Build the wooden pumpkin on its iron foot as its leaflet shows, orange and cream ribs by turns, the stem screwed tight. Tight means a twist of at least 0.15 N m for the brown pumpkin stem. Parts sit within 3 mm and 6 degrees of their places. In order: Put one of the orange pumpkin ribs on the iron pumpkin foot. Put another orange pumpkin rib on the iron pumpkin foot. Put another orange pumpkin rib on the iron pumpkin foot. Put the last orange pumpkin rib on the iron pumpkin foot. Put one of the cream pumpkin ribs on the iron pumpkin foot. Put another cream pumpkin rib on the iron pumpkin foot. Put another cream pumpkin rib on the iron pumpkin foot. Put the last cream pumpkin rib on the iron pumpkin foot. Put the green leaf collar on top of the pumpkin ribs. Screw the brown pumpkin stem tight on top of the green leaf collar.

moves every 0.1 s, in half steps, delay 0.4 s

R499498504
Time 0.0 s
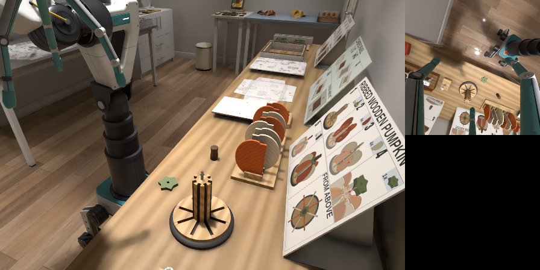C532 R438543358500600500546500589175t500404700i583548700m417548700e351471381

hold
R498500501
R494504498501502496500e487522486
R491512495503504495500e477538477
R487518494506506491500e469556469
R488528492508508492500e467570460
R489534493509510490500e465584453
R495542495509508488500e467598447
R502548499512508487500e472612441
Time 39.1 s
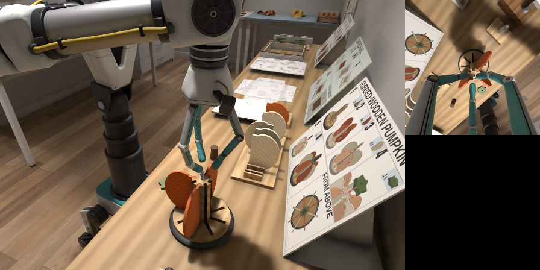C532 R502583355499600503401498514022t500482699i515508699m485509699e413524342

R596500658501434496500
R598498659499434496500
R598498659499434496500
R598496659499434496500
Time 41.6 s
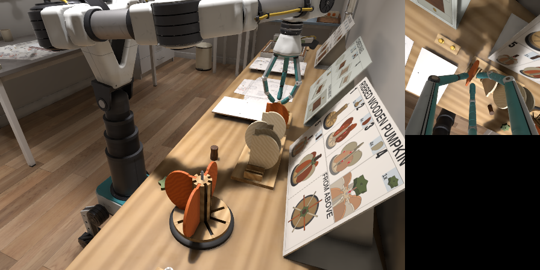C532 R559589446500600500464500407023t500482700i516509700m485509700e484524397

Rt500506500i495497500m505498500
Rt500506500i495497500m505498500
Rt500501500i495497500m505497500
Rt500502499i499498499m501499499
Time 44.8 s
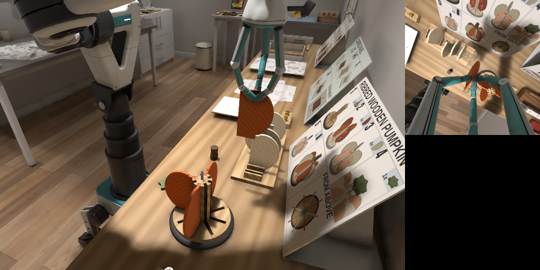C532 R525558377501600501464501407000t500493698i504505698m497505697e441510354

R476516458e472506490
R488522482e483506493
R497520497e493506496
R497516503
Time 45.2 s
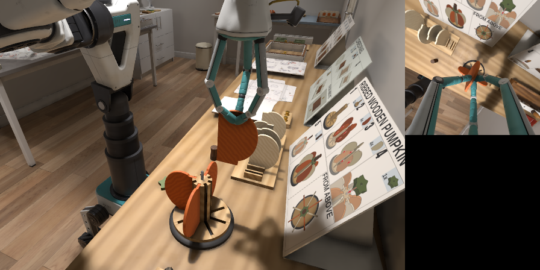C532 R513559353501600501464501407000t500493698i504505698m497505697e427513347

R499512504
hold
hold
hold
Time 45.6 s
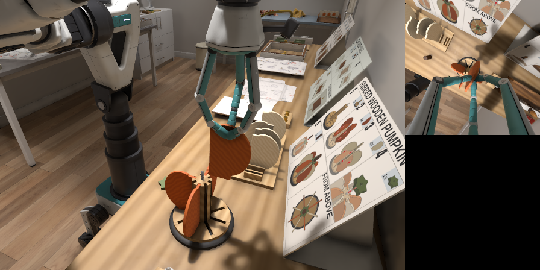C532 R510562347500600501464501407000t500493698i504505698m497505697e424513346

hold
R499498504500502500500
R499500504
R499504504498504499500
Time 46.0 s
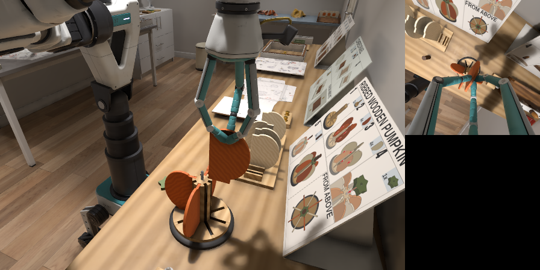C532 R510564347500600500464500407000t500493698i504505698m497505697e423514346

R499506504
R497510503
R497512503
R499512504
R499510504
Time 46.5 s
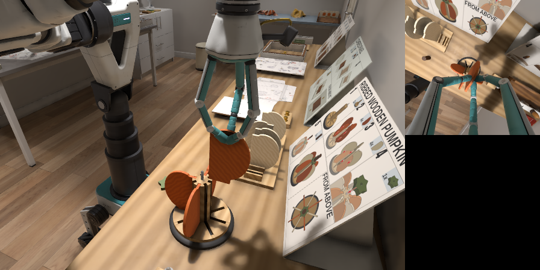C532 R510564348500600500463500407000t500493698i504505698m497505697e423514346

hold
R499502504
hold
hold
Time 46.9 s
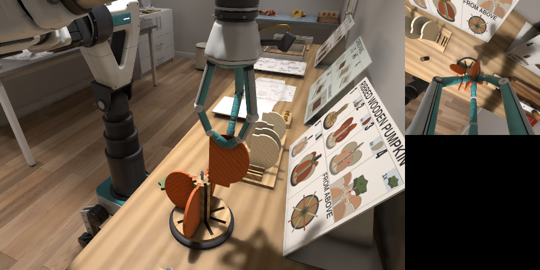C532 R509567347500600500462500407000t500493698i504505698m497505697e423515345

hold
R499510504
R499526504
R497554503
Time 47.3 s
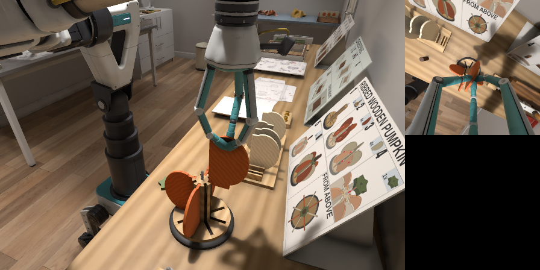C532 R510568348500600500462500407000t500493698i504505698m497505697e423516345

R497578503
R497594503501500502500
R497598503
R499586504
R497568503
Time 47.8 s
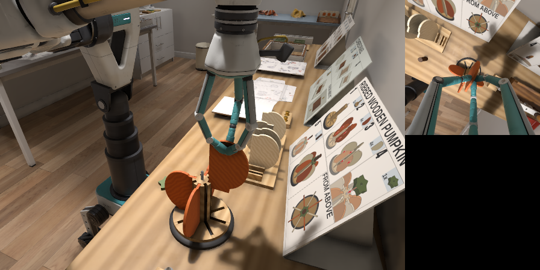C532 R510571348500600500462500407000t500493698i504505698m497505697e422518345

R497546503
R499532504
R499522504
R499516504
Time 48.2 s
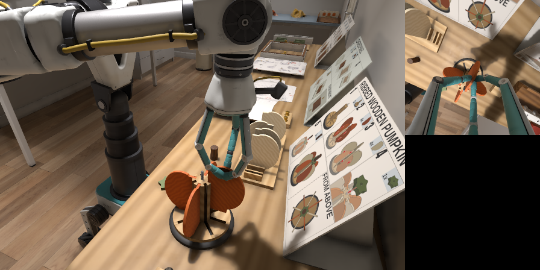C532 R509587348499600500462500407000t500493698i504505698m497505697e421524343

R499510502
R499506502
hold
R499500504
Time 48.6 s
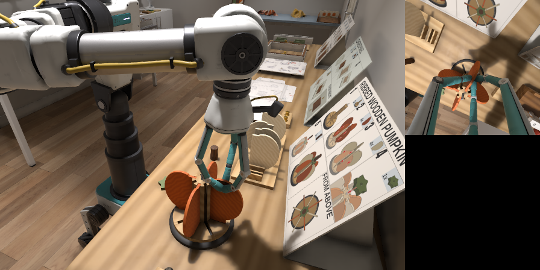C532 R509594348499600500463500407000t500493698i504505698m497505697e421527343

hold
hold
Rt500516494i481488491m518488491
Rt500501500i500500501m500500501
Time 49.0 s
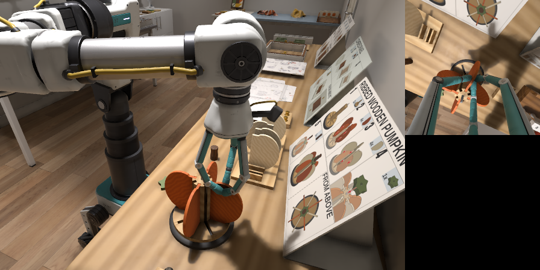C532 R509596348499600500462500407000t500493698i504505698m497505697e421528343

Rt500499500i501500500m499500500
Rt500499500i501500500m499500500
Rt500498499i501500499m499500499
Rt500498499i502500499m498500499
Rt500493500i507503500m492503500
Rt500493501i508502501m490503501
Rt500496501m493502501
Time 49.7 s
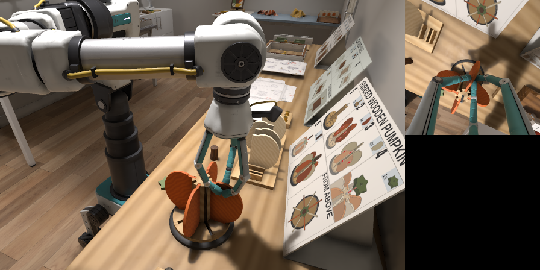C532 R509596348499600500462500407005t500490699i506507699m495507698e421528343

Rt500499501i503500501m497500501
R498496501
R498496499i501500500
R496488499t500496500i504502500m496501500
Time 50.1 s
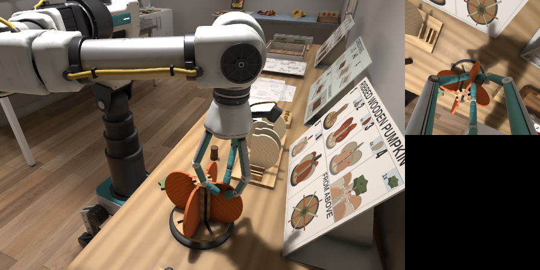C532 R509596348499600500462500407019t500483698i512509699m488509698e421528343

R498472499
R499450502
R501430504e507472504
R507428519e511466507
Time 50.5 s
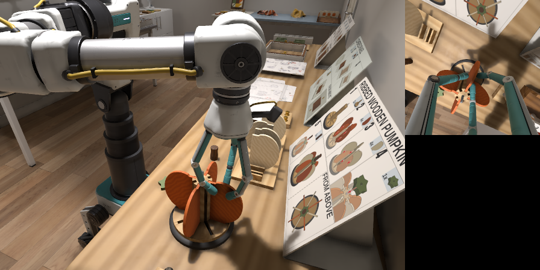C532 R509596348499600500462500407023t500482699i515509700m485509699e421528343

R521440537e524470511
R540460567t500501500i498499499m501500500
R562480600t500507498i490494497m508495498
R580490627500498500500t500502500i498499500m501500500
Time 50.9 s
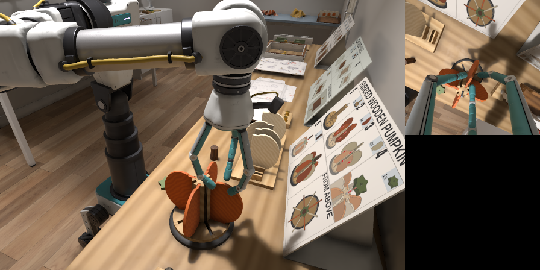C532 R509590347499600500462500407031t500478699i519511700m481511699e421526343

R591496647t500504499i496497499m505497499
R595496654501498498500t500512497i486492495m515492495
R594498652t500501500i498499500m502499500
R583504636t500495502i507504503m494503503
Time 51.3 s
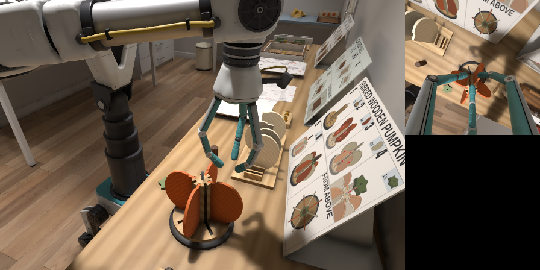C532 R514583356499600500462500407025t500481699i515509699m483510699e427521346

R569514614
R548524581
R528530549m499501500
R513528522
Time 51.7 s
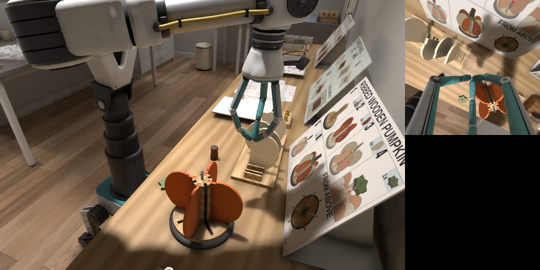C532 R527582376499600500463500407003t500490697i505503696m494504696e445520354

R502520509501498498500
R499510504
hold
hold
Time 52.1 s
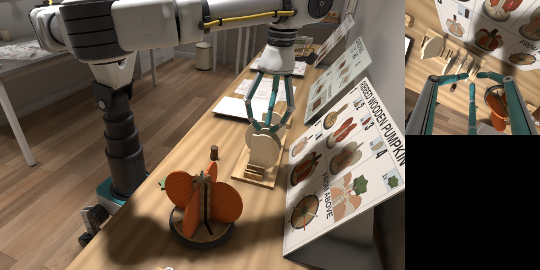C532 R539586395499600500463500407023t500482699i516509700m484509700e457521362

R499498502
hold
hold
hold
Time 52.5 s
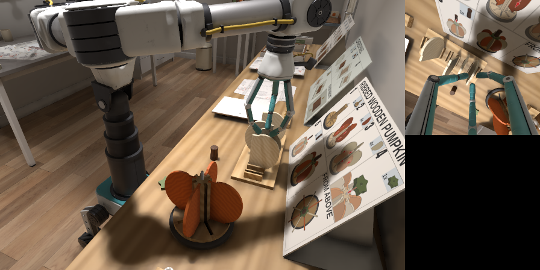C532 R539589395500600501464501407023t500482699i516509700m484509700e457523362

R499500502e498496499
R499506502
R499514502498500499500
R499522504
R499530504
R499530504t500503500i497498500m503499500
R499526502t500505500i495497500m505497500
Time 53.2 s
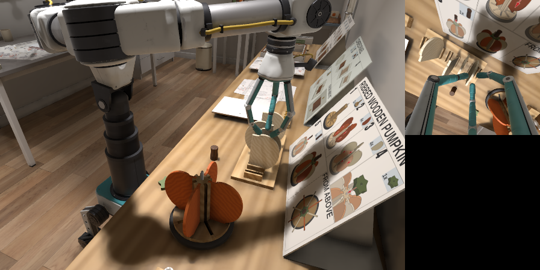C532 R539589395500600501464501407023t500482699i516509700m484509700e457522362

R499518502t500505500i495497500
Rt500505500i495497500m504497500
Rt500505500i495497500m504497500
Rt500505500i495497500m505497500
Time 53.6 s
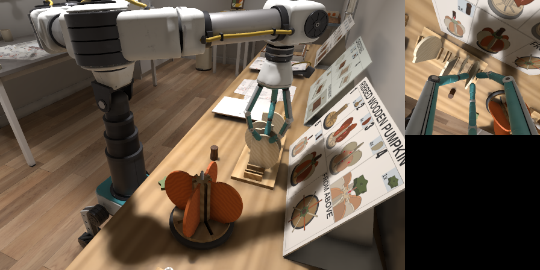C532 R540594395500600500464500407020t500484699i514508700m486508700e457524361

Rt500502499i498498499m502499499
Rt500513494i485490492m515491492
Rt500525488i471482483m528482484
R497492503t500532484i464477477m535478478
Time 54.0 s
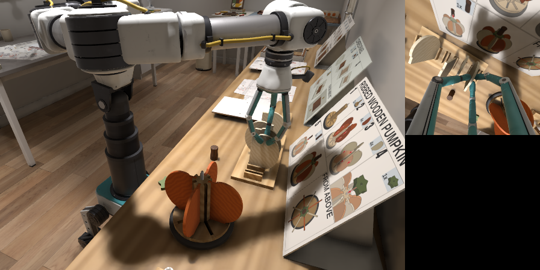C532 R540596395500600500464500407008t500489700i508505700m491505700e457525361

R497482503
R499454504t500529486i465477478m534478479
R499420504
R499382504
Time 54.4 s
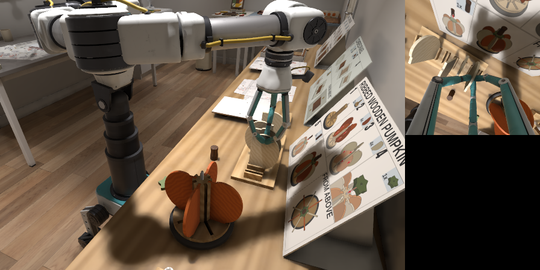C532 R540596395500600500464500407001t500491698i504505698m496505698e457525361

R499352502t500529487
R498344501500502500500
R496356499
R487390488499508502500
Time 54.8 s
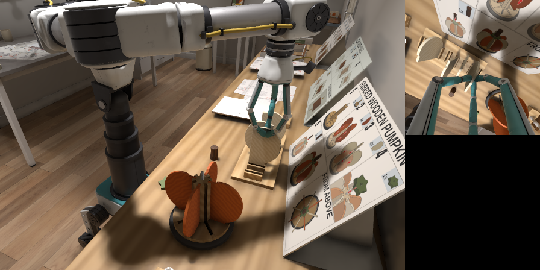C532 R539591395500600500464500407000t500492697i503505698m497505697e457523361

R474428466499516502500
R453462436500528500500
R431482403500542500500
R413492377500552500500
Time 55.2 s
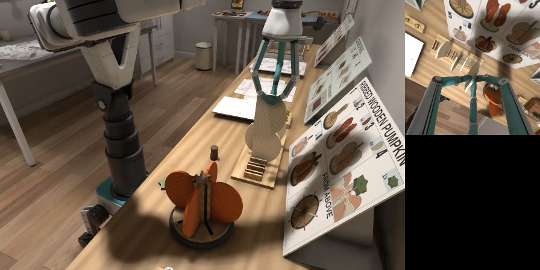C532 R539567395501600500464501407000t500492698i503505698m497505697e457512364

R401496361499558502500e387506434
R396498354499562502500
R394498354499564502500
R399498361499562502500
